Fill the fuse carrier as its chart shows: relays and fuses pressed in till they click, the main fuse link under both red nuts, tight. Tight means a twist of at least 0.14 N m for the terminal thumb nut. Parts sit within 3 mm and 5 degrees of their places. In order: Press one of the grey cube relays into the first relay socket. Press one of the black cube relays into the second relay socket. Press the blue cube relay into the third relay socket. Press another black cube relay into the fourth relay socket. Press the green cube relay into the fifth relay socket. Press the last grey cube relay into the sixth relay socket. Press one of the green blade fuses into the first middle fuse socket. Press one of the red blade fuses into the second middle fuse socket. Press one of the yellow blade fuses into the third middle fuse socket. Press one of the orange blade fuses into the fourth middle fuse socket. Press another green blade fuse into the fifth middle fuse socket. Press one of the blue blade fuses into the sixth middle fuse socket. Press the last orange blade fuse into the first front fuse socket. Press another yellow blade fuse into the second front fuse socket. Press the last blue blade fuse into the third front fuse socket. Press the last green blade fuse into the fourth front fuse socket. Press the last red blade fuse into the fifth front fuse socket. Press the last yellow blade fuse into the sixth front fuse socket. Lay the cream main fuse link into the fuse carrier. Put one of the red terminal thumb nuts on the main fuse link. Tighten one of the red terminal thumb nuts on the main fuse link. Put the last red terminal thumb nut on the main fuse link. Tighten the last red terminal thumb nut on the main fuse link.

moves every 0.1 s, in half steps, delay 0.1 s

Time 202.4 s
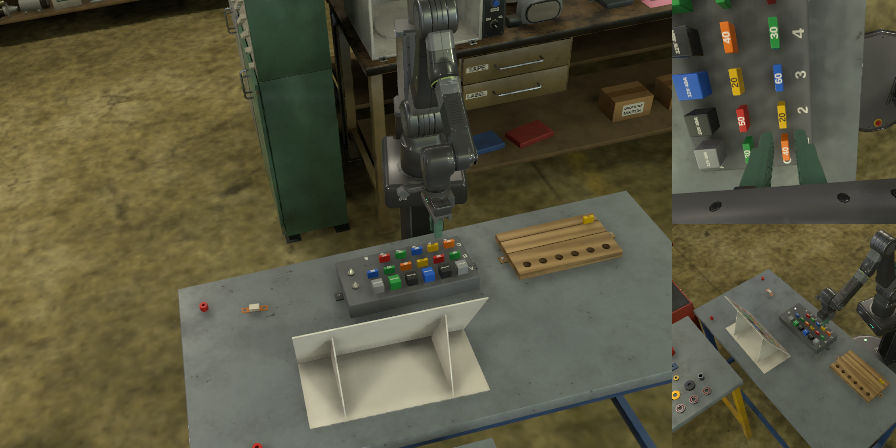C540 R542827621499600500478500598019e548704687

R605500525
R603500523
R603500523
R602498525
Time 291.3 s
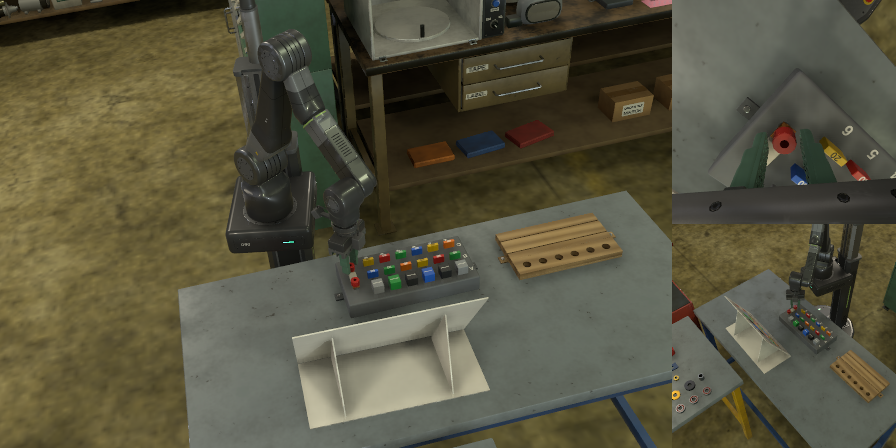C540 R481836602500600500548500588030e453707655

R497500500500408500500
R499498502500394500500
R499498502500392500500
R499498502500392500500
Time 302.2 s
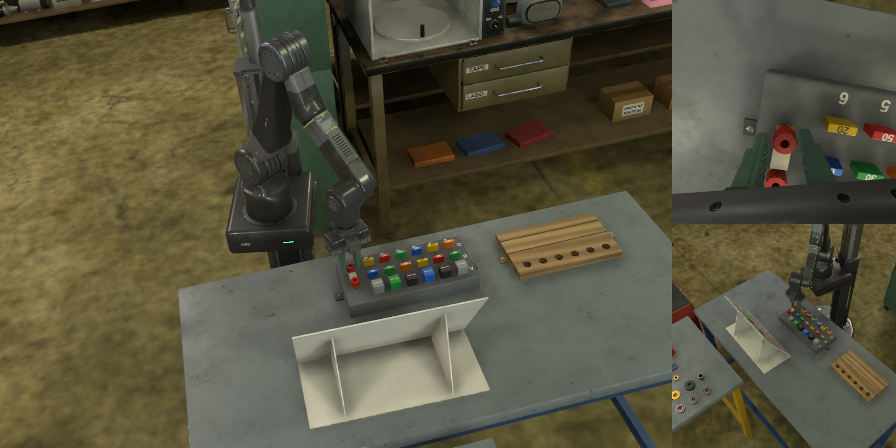C540 R481837602499600500587501549029e453707654

R497500500501500498470
hold
hold
hold
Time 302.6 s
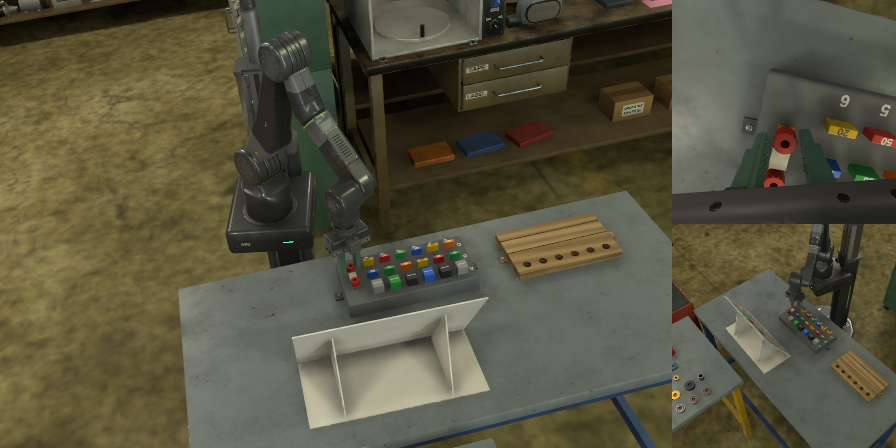C540 R481837602500600500586500551029e453707654

hold
hold
R497498500499508502500
R497498500499546502500
R497498500500588500500
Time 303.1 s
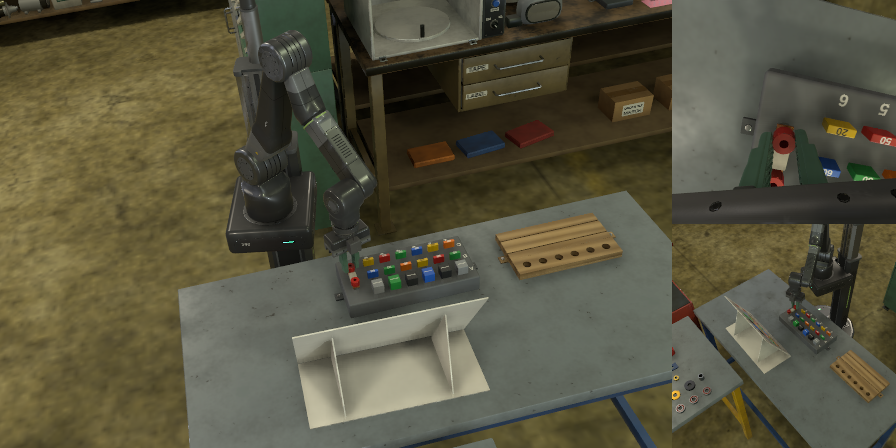C540 R481837602500600500587500549020e453707654

R497498500500608500500
R497498500499610502500
R497498500499610502500
R497498500500612500500
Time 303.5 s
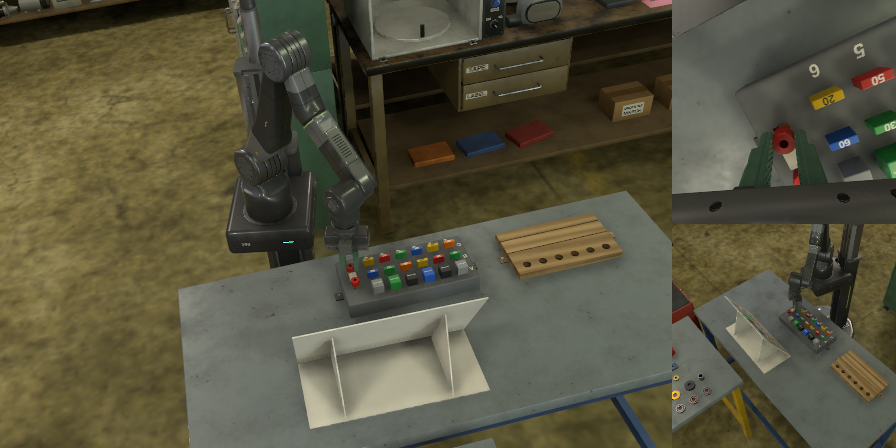C540 R481837602500600500598500479020e453707654

R497498500500612500500
R497498500500612500500
R497498500500612500500
R497498500500610500500
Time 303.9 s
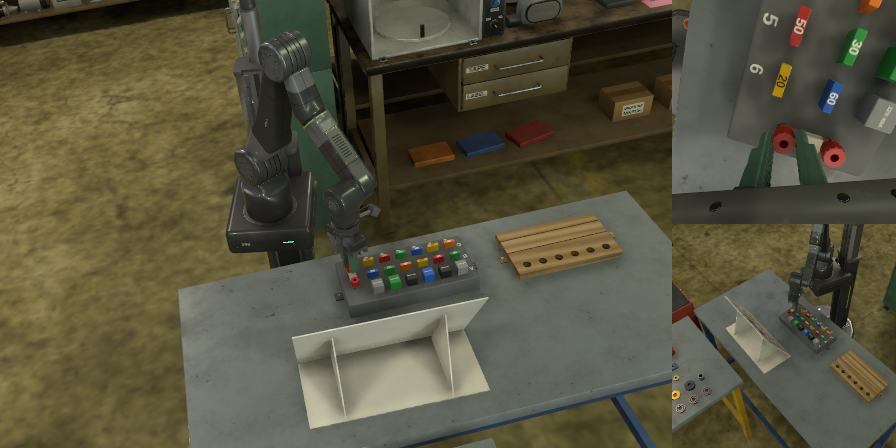C540 R481837602500600500551500414020e453707654

R497498500500610500500
R497498500500612500500
R497498500500612500500
R498498499500612500500
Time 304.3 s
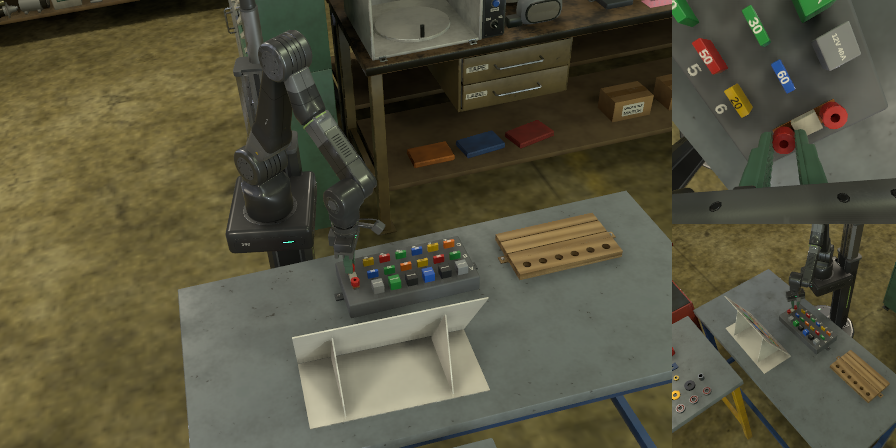C540 R481837602500600500481500402020e453707654

R498498499500612500500
R498498499500612500500
R498498499500610500500
R498498499500610500500
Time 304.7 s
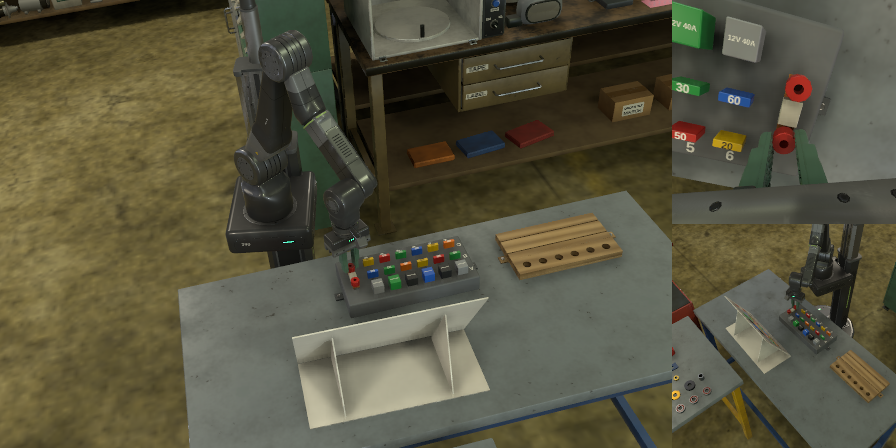C540 R481837602500600500410500457020e453707654

R498496499500612500500
R498496499500612500500
R497496498500612500500
R496496499499612502500
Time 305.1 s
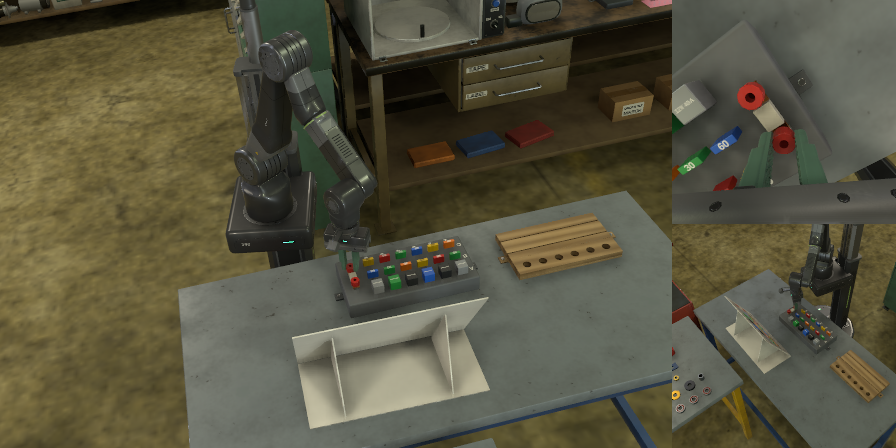C540 R481837602500600501407500537020e453707654

R496496499499612502500
R496496499499610502500
R496496499498610499500
R496496499498612499500
